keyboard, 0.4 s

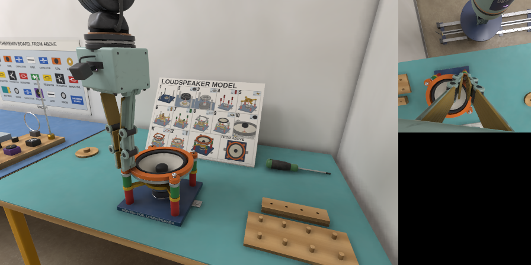R -168 239 445, 0 100 0, -83 0 56, 10. Camera 375, 1 36 93, 100 -2 0

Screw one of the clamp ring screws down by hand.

> z15
